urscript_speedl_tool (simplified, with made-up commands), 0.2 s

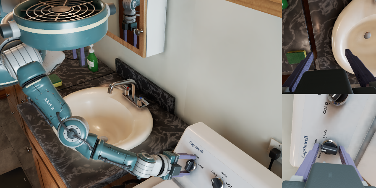R 170 777 750, 69 51 51, -31 85 -43, 49. L -306 698 1385, 0 100 0, 58 0 -81, 80. Camera 1799, 0 55 84, 100 -1 0

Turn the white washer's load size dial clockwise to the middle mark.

right: speedl(in_tool([0.000, 0.000, 0.000, 0.00, 0.00, 0.00]), a=5)
right: rq_move(86)
left: speedl(in_tool([0.000, 0.000, 0.000, 0.00, 0.00, 0.00]), a=5)
left: rq_move(0)
